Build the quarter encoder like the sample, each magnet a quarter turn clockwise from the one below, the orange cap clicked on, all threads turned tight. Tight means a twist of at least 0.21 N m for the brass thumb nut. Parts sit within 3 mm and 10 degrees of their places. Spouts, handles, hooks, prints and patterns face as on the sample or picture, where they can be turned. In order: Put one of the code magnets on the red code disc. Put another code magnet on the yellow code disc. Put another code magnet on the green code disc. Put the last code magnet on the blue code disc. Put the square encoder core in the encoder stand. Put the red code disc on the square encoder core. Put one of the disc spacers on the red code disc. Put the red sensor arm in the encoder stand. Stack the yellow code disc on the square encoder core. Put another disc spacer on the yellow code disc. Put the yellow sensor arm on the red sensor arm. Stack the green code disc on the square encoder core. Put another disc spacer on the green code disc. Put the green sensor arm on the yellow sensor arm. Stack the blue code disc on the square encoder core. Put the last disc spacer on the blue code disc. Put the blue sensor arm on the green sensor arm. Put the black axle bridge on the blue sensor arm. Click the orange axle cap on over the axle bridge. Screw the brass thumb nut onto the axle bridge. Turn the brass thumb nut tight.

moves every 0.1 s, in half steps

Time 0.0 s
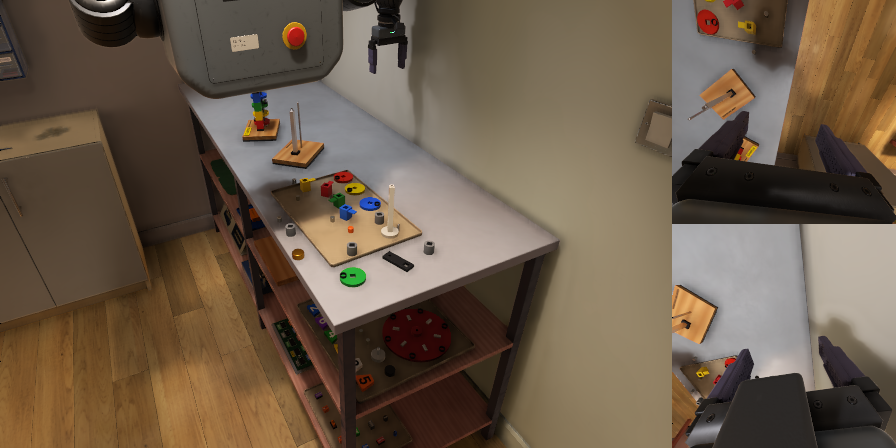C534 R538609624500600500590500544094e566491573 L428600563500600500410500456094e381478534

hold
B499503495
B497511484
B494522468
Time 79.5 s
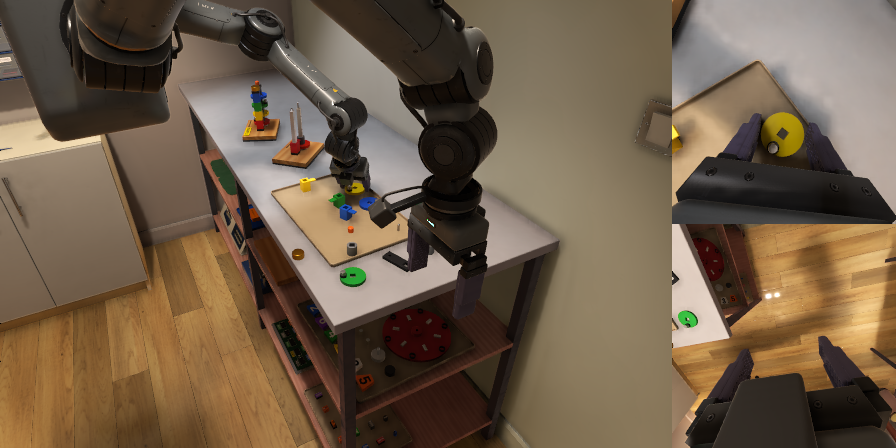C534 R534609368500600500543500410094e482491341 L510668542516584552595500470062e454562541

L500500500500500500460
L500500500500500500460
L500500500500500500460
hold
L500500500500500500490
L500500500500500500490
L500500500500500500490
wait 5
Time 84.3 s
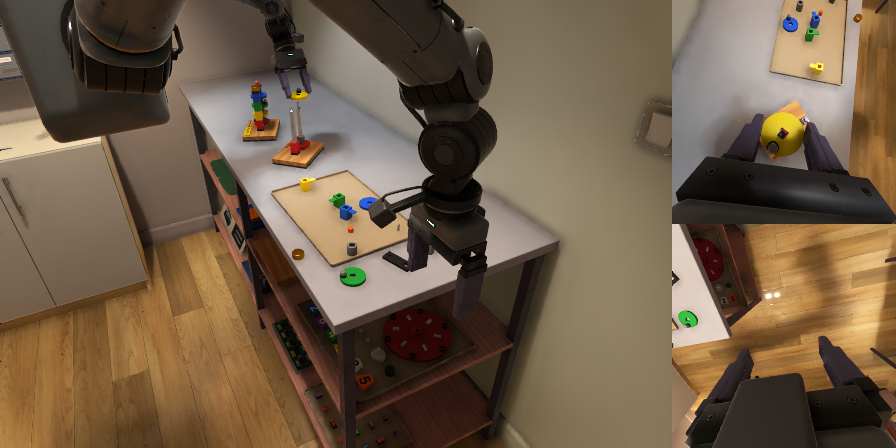C534 R534609368500600500543500410094e482491341 L469621603525584451411501455057e395527592

L495516502502514501500
hold
hold
hold
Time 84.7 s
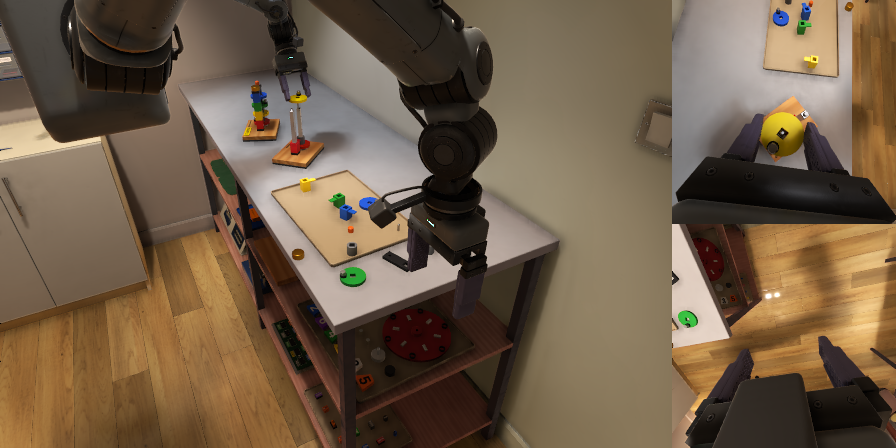C534 R534609368500600500543500410094e482491341 L468623603522584450408501460057e398527591

L501512498504500506500
L502524496511498511500
L502530494514498512500
L501528498513498510500
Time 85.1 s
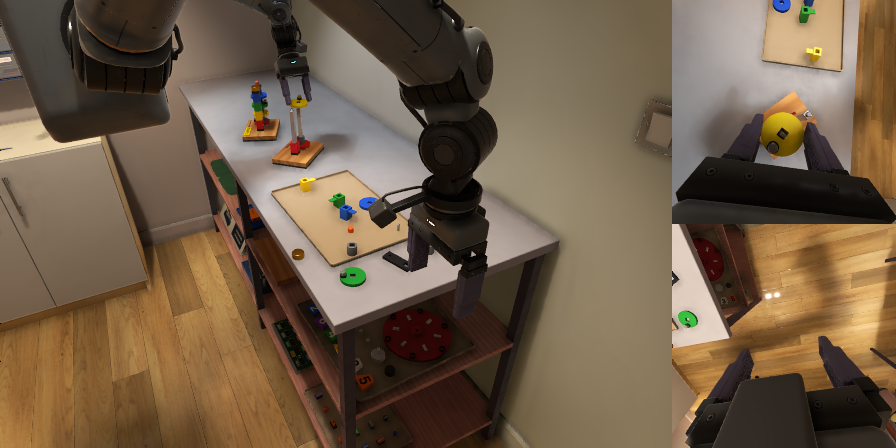C534 R534609368500600500543500410094e482491341 L468627602517588456409497460057e401527591

L501518498510500508500
L501510498505500504500
L499506502504496502500
L496506505504492502500
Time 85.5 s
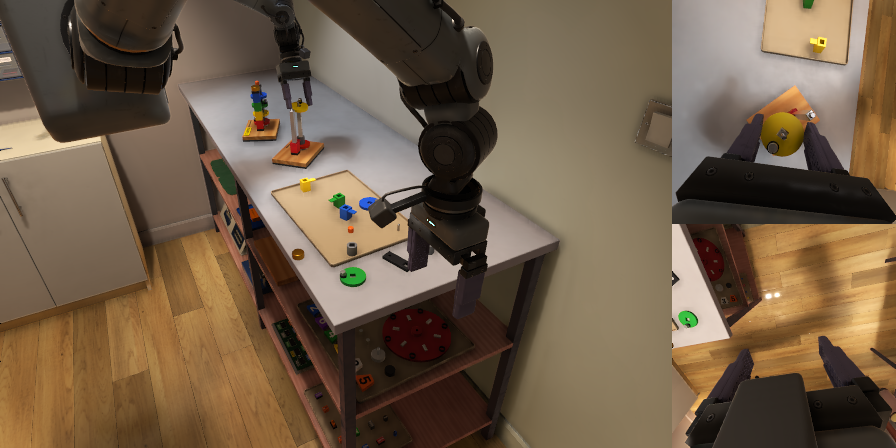C534 R534609368500600500543500410094e482491341 L468630602514591461409496458057e402527590

L496506505506492502500
L497502503
L497500503496510498500
L497500503487520495500
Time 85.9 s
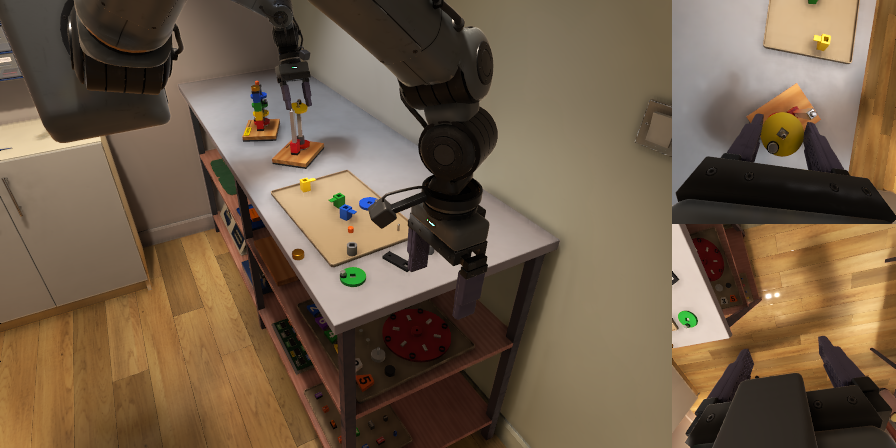C534 R534609368500600500543500410094e482491341 L468630603514591462409496458057e402528590

L497502503481510488500
L499504502481494484500
L499502502488492487500
hold
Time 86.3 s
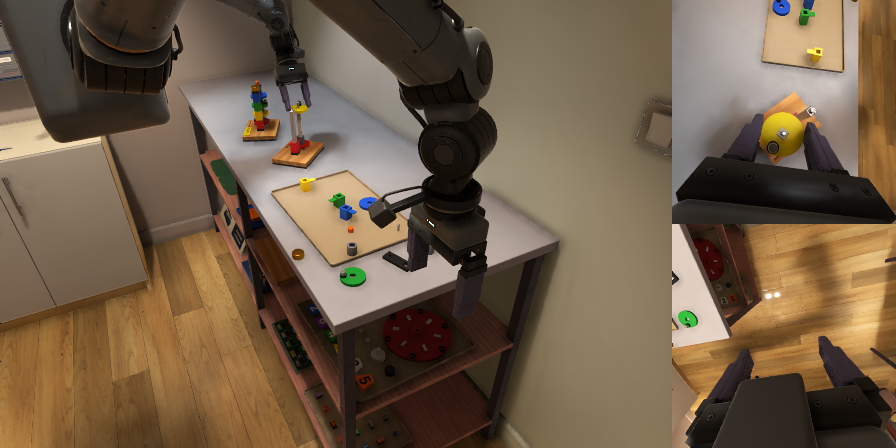C534 R534609368500600500543500410094e482491341 L468631603522584450409500460057e400532591

hold
L500518500
L500540500500498500500
L500560500
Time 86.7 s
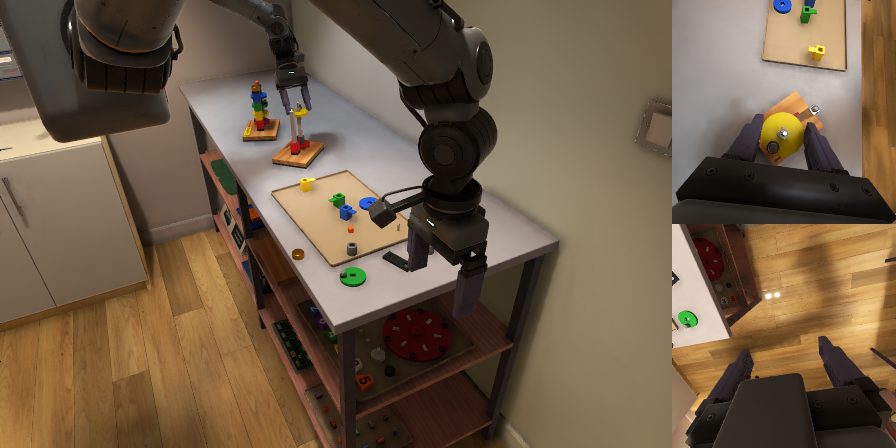C534 R534609368500600500543500410094e482491341 L468635603522584450409500459057e401534591

L500570500500498500500
L501570498500498500500
L501562498500498500500
L503542499
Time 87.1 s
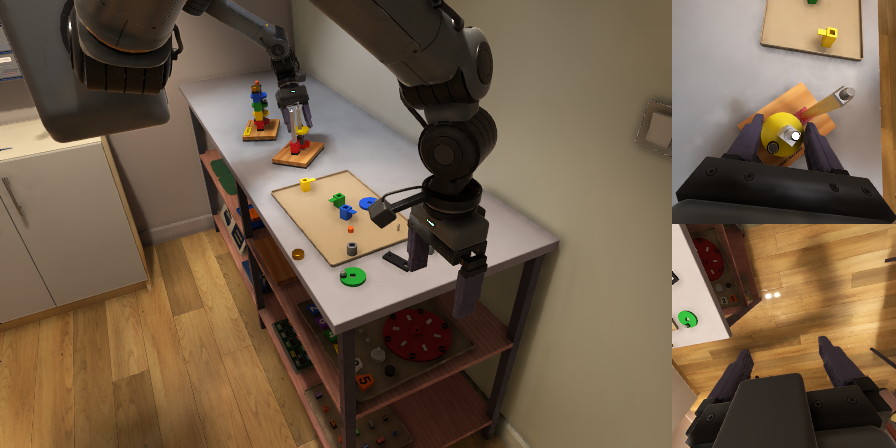C534 R534609368500600500543500410094e482491341 L468650603523584450409500458057e406544589

L500524500500498500511
L499510502
hold
L500502500
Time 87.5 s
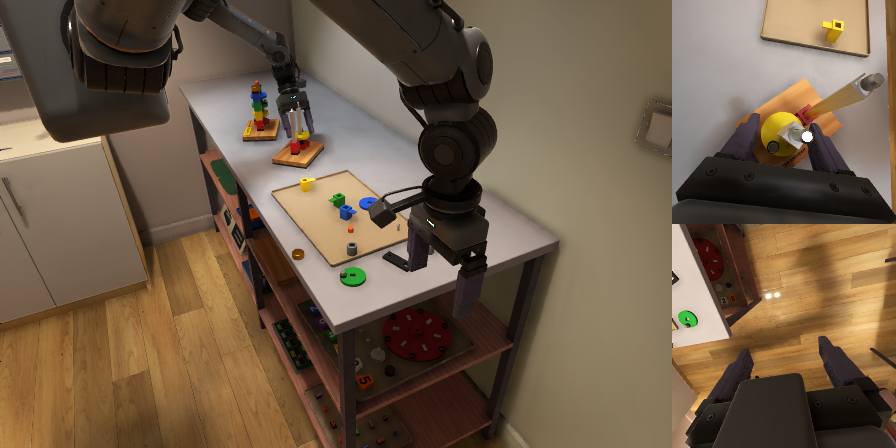C534 R534609368500600500543500410094e482491341 L468654603523584450410500457068e407547588

hold
hold
L500480500
L500458500
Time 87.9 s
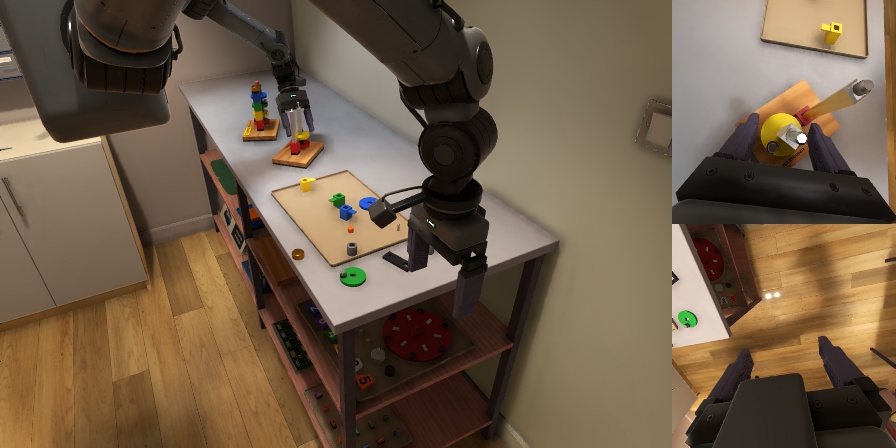C534 R534609368500600500543500410094e482491341 L468651602524584451410500457068e406546589

L502430501
L500410500
L500398500
L502402494
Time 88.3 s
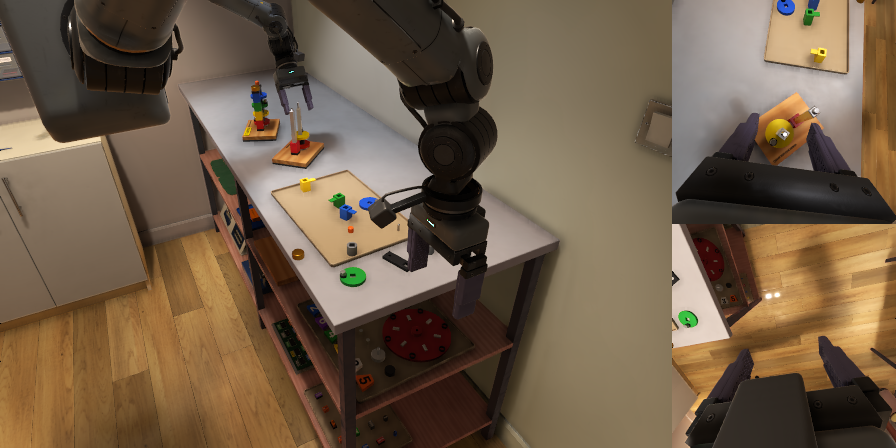C534 R534609368500600500543500410094e482491341 L468631603524584451410500457068e400533591

L516420472500494500500e464468505
L531444446500486500468e458484507
L538484427497480501500
L546516419498478499500
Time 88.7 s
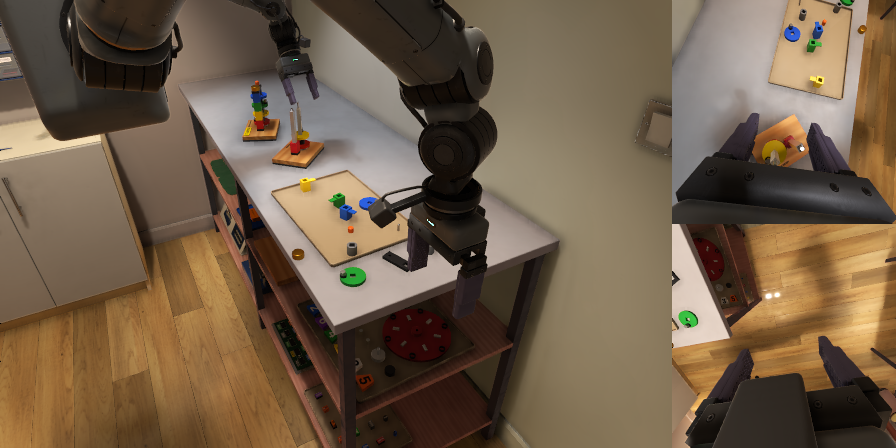C534 R534609368500600500543500410094e483491341 L475622590529584454415500447068e392529592

L546532415500476500500
L547532416500476500500
L549532416498476499500
L547532416501476498500
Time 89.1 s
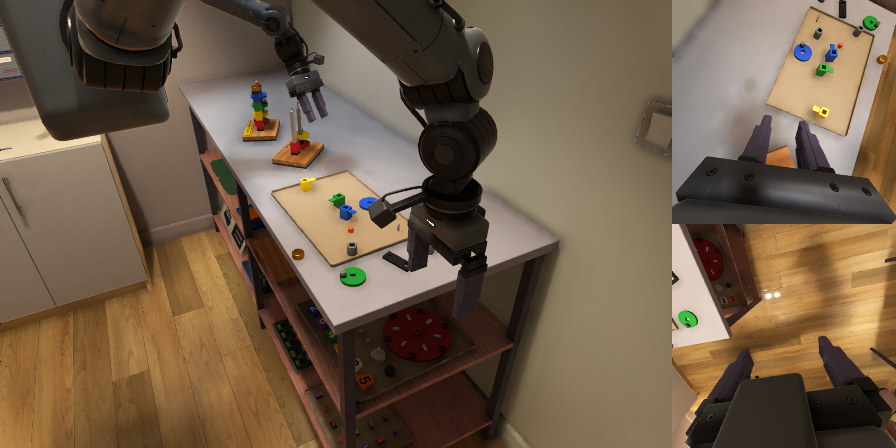C534 R534609368500600500543500410094e483491341 L486630571537584460427500432036e392534592

L546532415501476498500
L547532416498476499500
L547532418500476500500e548522489
L547530418500476500500e554522485
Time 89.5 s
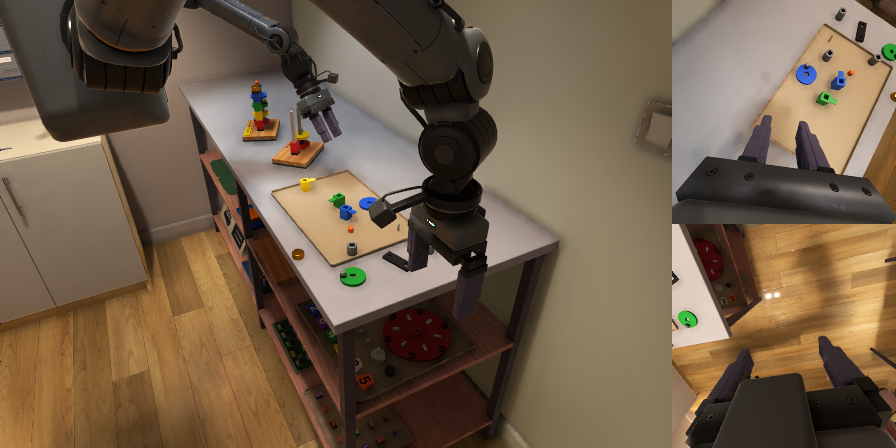C534 R534609368500600500543500410094e482491341 L496637552543584467440500420036e401540591

L547530418500476500500e555528481
L547532418500476500500e562530476
L546534415501476498500e567536469
L545532417501476498500e566536464
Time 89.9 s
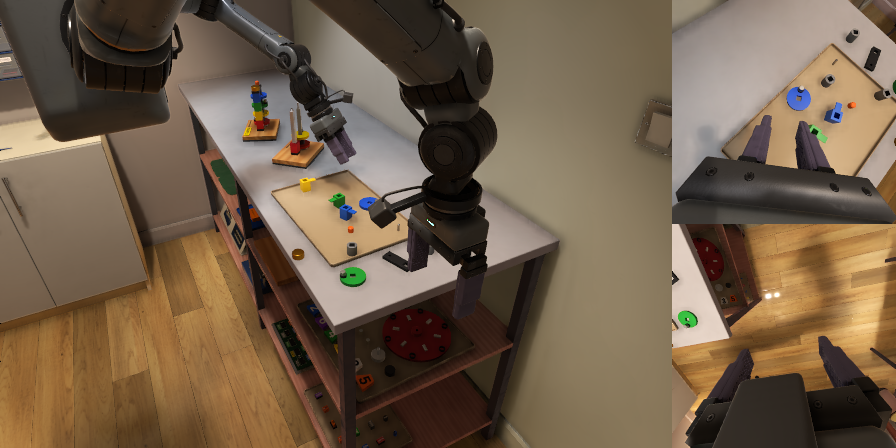C534 R534609368500600500543500410094e482491341 L507644534549584476456500410036e415547585

L545532417500476500500
L547530418500476500500
L547530418500476500500
L545532417500476500500
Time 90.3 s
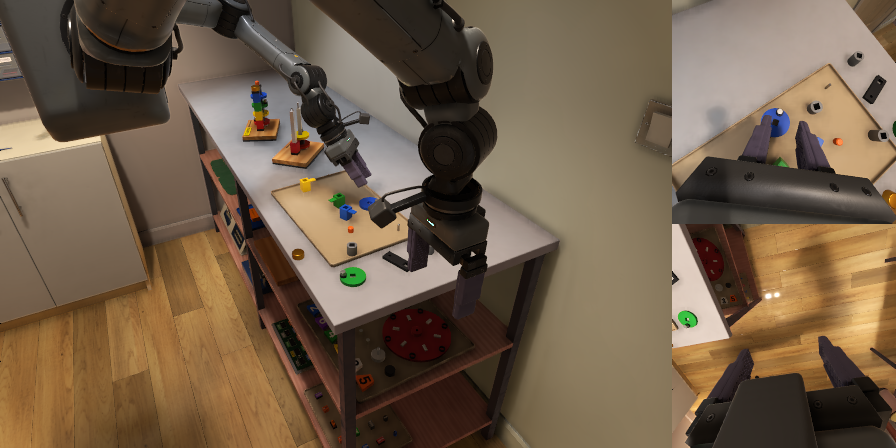C534 R534609368500600500543500410094e482491341 L517651515552584486474500403036e430556574

L544532419500476500500
L540530423500478500500
L531522439500484500500
L521514459500488500500
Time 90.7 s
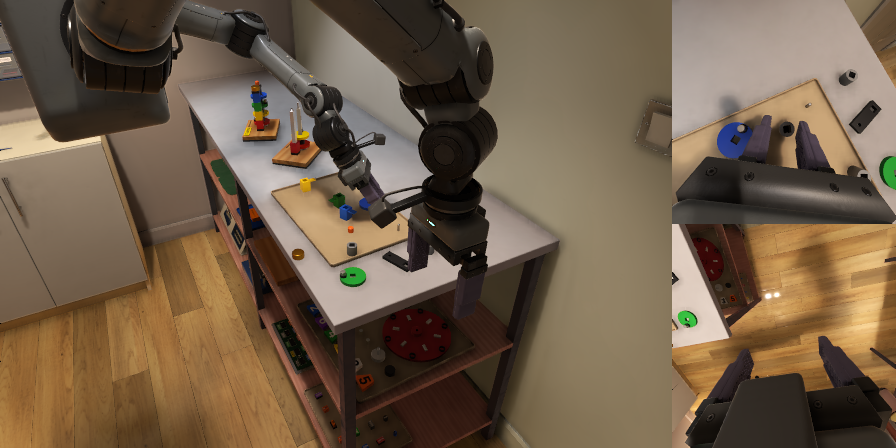C534 R534609368500600500543500410094e482491341 L525657500554584493489499401036e442565559

L511508483
hold
hold
hold
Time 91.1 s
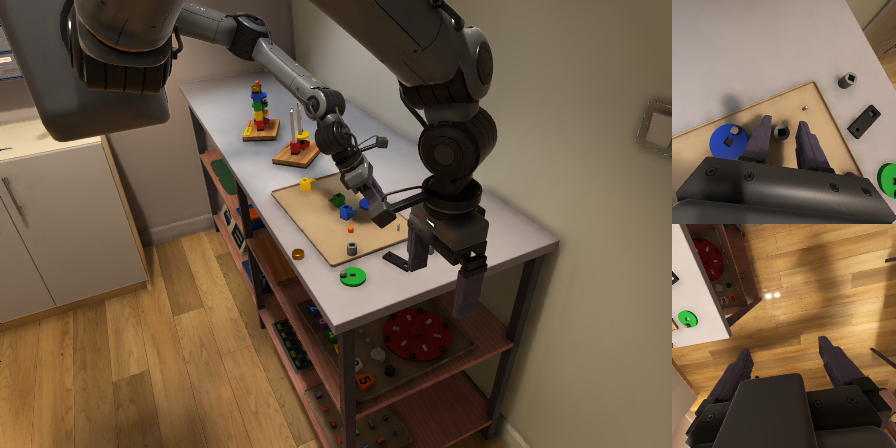C534 R534609368500600500543500410094e482491341 L526658498554584494490500400036e444566556

L500514500
L500530500501502498500
L498532499
L499526502
